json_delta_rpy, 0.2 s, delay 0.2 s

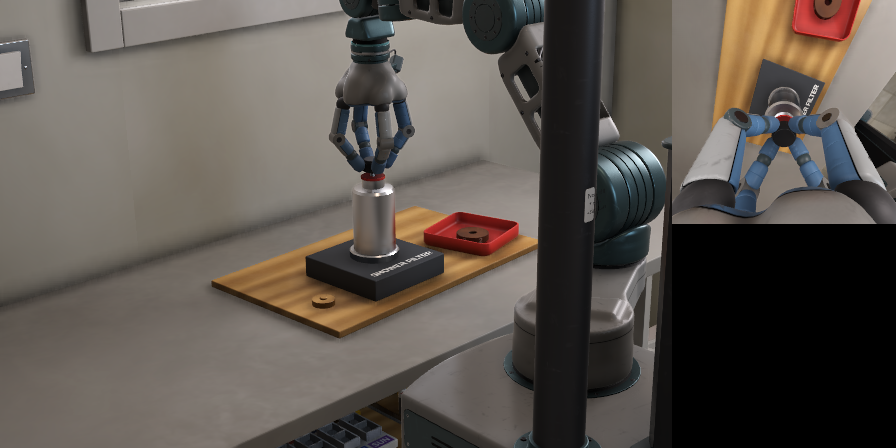R 594 -153 208, 0 0 -100, -94 34 0, 24, tips 0 -21 156, 21 0 156, 0 22 157, -22 0 156. Base. Camera -704 939 702, 74 -58 -33, -62 -78 -3

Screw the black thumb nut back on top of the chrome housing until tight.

{"arm": {"position": {"x": -0.1, "y": 0.1, "z": -1.9}, "rotation": {"roll": 0.0, "pitch": 0.0, "yaw": -23.5}, "grip": 0.06}}
